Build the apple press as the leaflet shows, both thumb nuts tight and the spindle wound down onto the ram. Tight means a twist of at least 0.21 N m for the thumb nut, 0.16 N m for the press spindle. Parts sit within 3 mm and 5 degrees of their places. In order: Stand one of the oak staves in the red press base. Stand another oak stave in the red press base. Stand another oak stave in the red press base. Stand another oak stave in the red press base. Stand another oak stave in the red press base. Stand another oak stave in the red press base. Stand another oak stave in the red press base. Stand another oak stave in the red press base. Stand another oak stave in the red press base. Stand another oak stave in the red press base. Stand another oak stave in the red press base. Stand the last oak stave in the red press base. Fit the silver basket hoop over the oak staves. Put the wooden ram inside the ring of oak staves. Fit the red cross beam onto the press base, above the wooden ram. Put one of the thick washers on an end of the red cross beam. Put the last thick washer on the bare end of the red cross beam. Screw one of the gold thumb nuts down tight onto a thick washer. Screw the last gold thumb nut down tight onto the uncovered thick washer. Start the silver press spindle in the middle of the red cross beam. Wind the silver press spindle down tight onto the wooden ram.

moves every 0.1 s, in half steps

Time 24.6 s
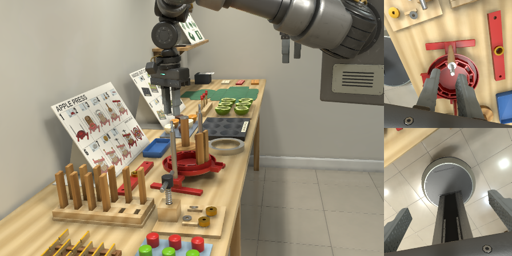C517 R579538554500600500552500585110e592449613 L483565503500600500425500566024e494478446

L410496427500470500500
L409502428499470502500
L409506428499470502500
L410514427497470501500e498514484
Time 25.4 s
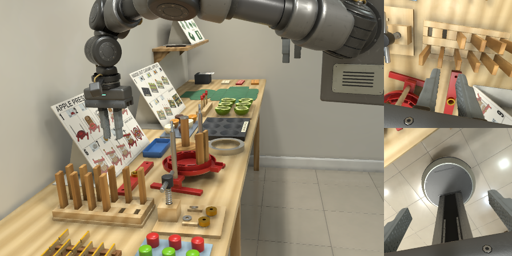C517 R579538554500600500552500585110e592449613 L447571474501600501405501530024e493486438

L445586457499484502500
L465586474499490502500
L483572488499494502500
L496544498e494536504
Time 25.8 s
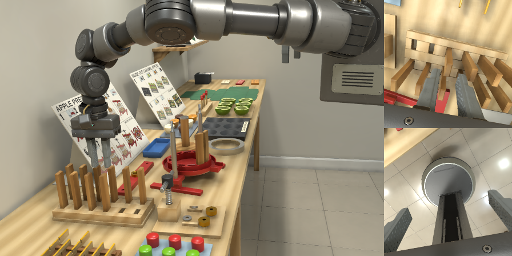C517 R579538554500600500552500585110e592449613 L438588468501600500402501521024e490497441

L499516502499500502500e497518501
Le500508496
L502500501
hold
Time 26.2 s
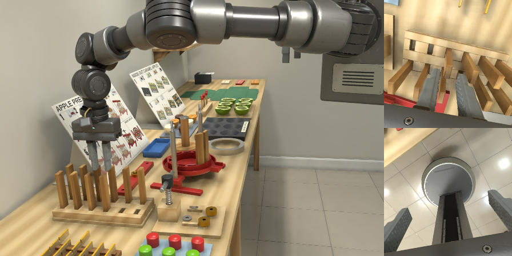C517 R579538554500600500552500585110e592449613 L438590468500600500402500521024e490500441

hold
L500518500
L500536500
L500544500
